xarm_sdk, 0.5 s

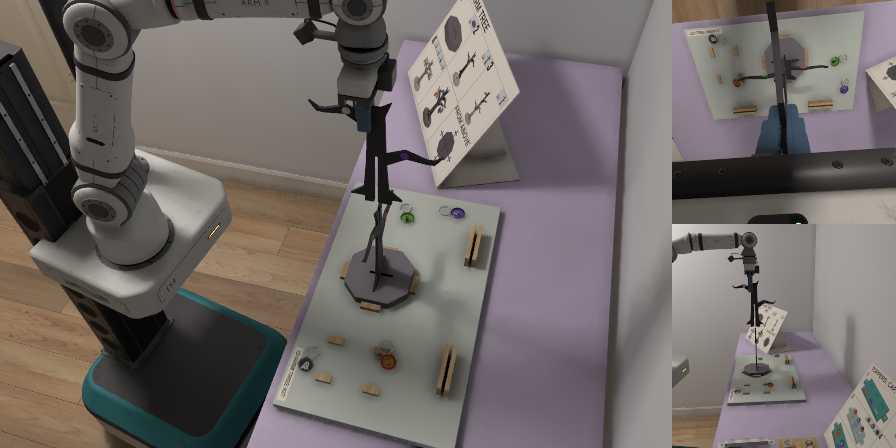R 530 157 1224, 0 0 -100, -19 98 0, 5. Base. Camera 881 -516 1915, -33 53 -78, 88 47 -6
arm.set_servo_cartesian([529.8, 156.9, 1223.6, -179.8, -0.1, -169.0])
arm.set_gripper_position(37)
base.move(0.0, 0.0, 0.0)

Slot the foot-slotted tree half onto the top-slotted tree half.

arm.set_servo_cartesian([530.7, 157.9, 1204.8, -180.0, 0.7, -169.0])
arm.set_gripper_position(4)
base.move(0.1, 0.0, 0.0)
